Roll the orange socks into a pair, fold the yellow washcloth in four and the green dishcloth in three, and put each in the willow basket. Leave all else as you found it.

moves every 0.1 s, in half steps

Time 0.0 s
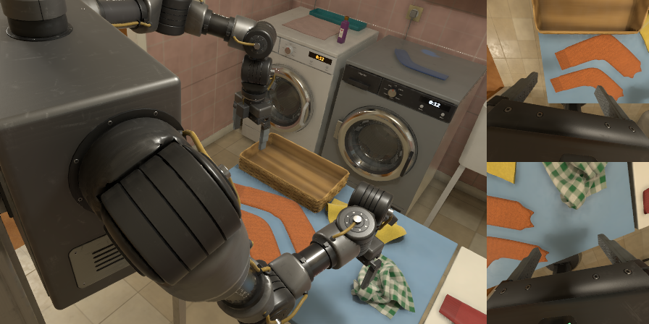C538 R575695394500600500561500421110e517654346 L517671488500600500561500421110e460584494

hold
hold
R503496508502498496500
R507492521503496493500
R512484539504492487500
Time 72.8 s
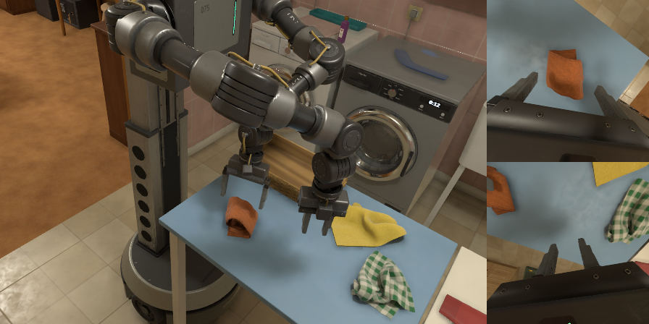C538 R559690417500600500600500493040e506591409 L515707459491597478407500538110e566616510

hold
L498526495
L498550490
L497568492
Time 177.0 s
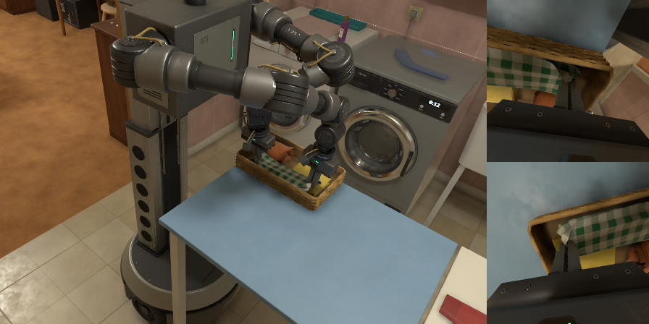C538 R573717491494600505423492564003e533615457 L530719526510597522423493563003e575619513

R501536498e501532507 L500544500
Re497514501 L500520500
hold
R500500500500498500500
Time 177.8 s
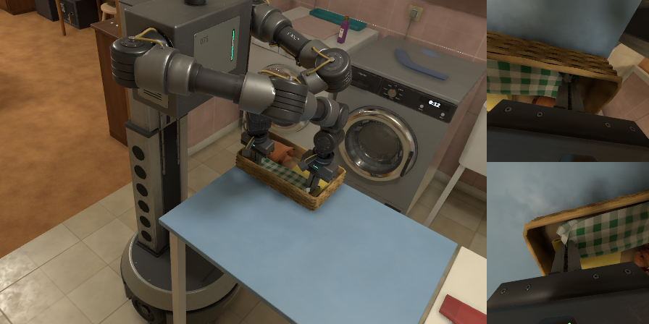C538 R573720491494600505423492563003e533620457 L530723526510597521423494564003e575624514

hold
hold
hold
hold
hold
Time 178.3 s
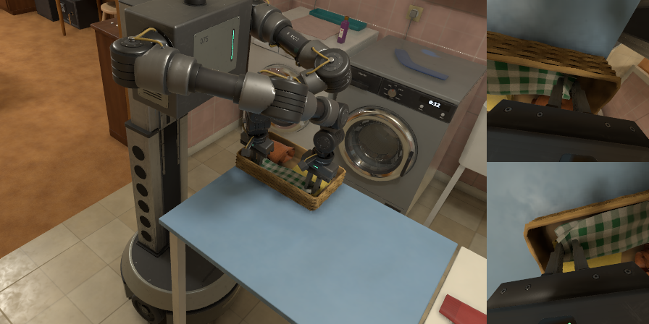C538 R573720491494600504423493563018e533620458 L530723526510597521423494564018e575624513

hold
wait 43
R507492495 L493494505
R520482485 L481482517
R522458482 L478460518501500503500
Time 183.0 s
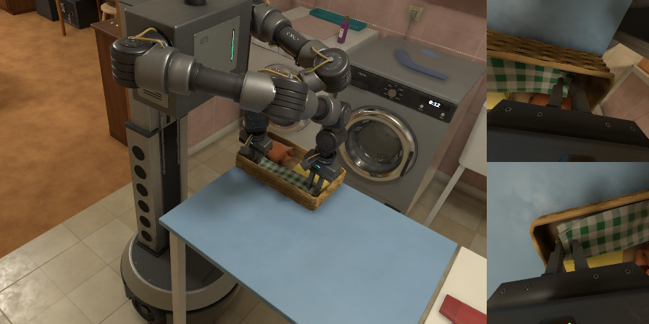C538 R575718489494600504423493563018e533619458 L528721528509597521423493564018e574624513

R512434488 L488434510501498507500
R495416497 L514420498502498514500e549418537
R482416500 L538420490503496521500
R467426491500500500540 L568428488506496525540
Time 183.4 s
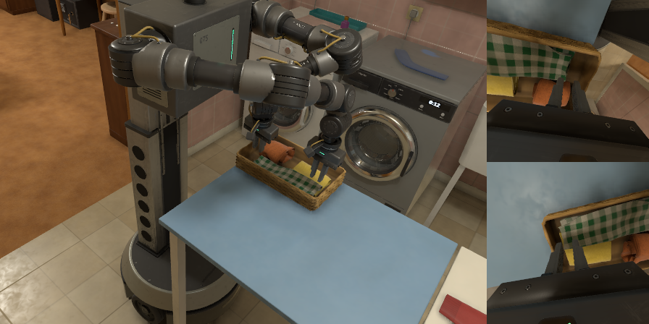C538 R574703488495600504423493563018e533608454 L531707527500597523423485562018e581611518

R454440471502500501540 L597434492507496523540
R434450448502500501540 L623442500505498518540
R411456426502500501540 L641448511504498515540
R393462414499512502533 L641460531501498516528
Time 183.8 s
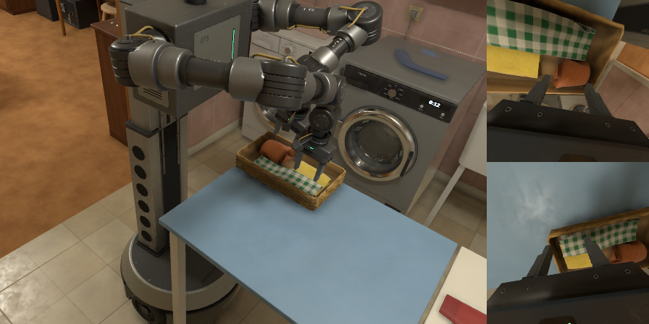C538 R561694478495600505423493563069e527600439 L555696528488596526425474560074e598598544

R387470412497532501500 L625474554497498514500e547468650
R385478415496552500500 L607488572493498514500e534480645
R384482415495568497500 L599492579489498513500
R376484411493576497500e406484396 L595494584488498512500
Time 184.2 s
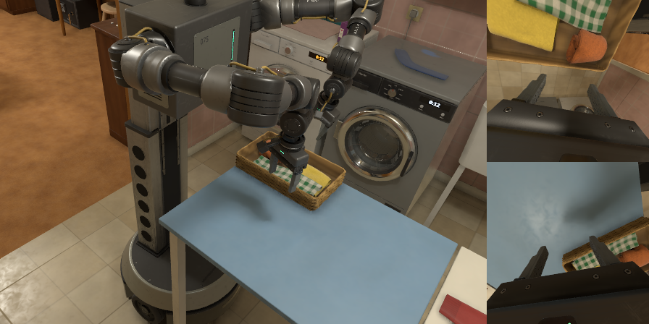C538 R540690462498600503449496586080e512597417 L575694541478595521427469561080e606594572

R369490408493580497500e397486401 L594496590488496510500
R390494424494564499500 L572498575491498509500
R436498458497536501500 L540500546
R478500485499512502500
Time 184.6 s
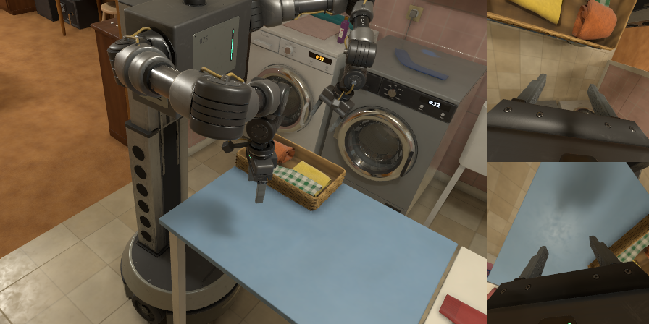C538 R522688451500600500481500598080e496595402 L587693553472595515428469561080e606594594

hold
hold
hold
hold
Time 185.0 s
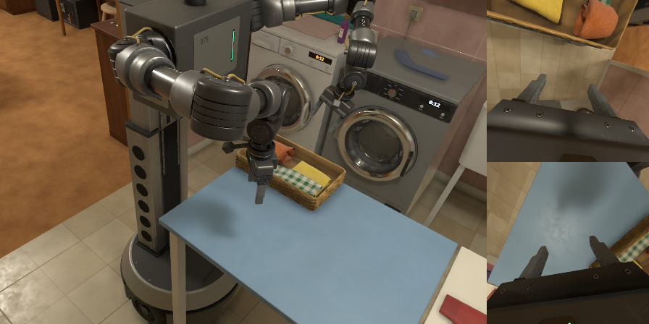C538 R522688450500600500481500598080e496595402 L587693553473595516427469561080e606594594

hold
hold
hold
hold
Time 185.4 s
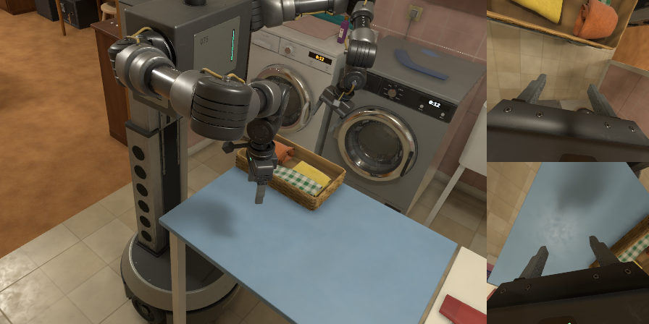C538 R522688450500600500481500598080e496595402 L587693553473595516427469561080e606594594

hold
hold
hold
hold
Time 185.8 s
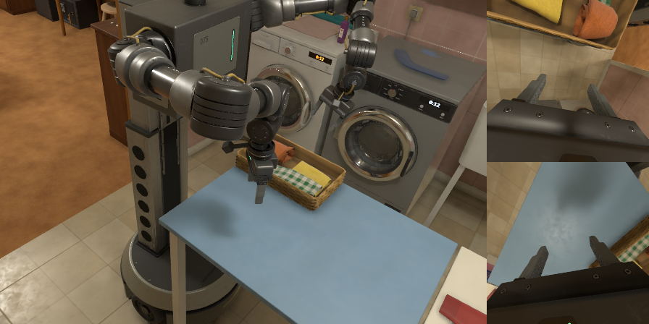C538 R522688450500600500481500598080e496595402 L587693553473595516427469561080e606594594

hold
hold
hold
hold
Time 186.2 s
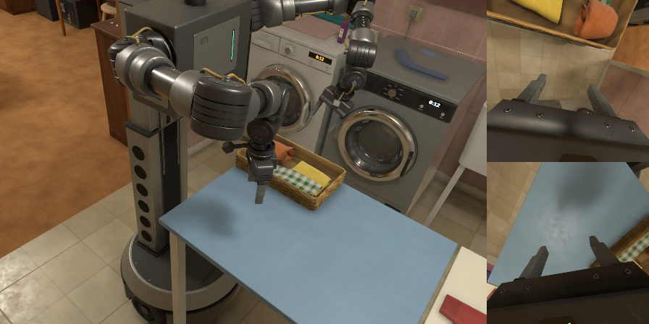C538 R522688450500600500481500598080e496595402 L587693553473595516427469561080e606594594

done
